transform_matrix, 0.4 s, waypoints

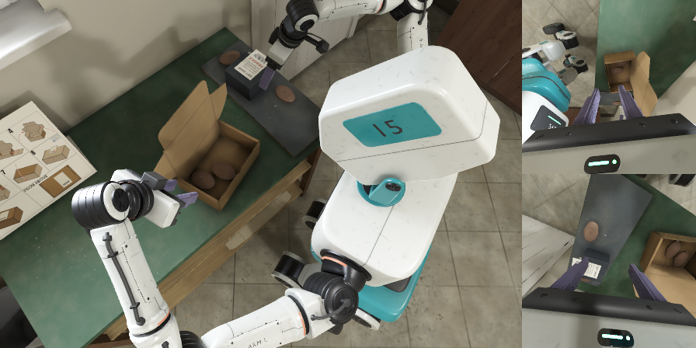R 469 -252 212, 26 0 -97, 0 100 0, 96. L 430 219 334, 0 -47 -88, 100 0 0, 45. Base. Camera 150 358 1052, 20 -34 -92, -86 -51 1
right matrix: -0.966 -0.001 0.259 0.469 -0.002 1.000 0.000 -0.252 -0.259 -0.001 -0.966 0.212; gripper: 0.096
left matrix: 0.003 1.000 0.003 0.430 0.881 -0.002 -0.473 0.219 -0.473 0.004 -0.881 0.334; gripper: 0.045
base: 0.000 0.000 0.000

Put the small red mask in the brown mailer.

right matrix: -0.966 0.000 0.258 0.600 0.000 1.000 0.000 -0.332 -0.258 0.000 -0.966 0.184; gripper: 0.092
left matrix: 0.003 1.000 0.003 0.430 0.881 -0.001 -0.472 0.219 -0.472 0.004 -0.881 0.334
base: 0.000 0.000 0.001
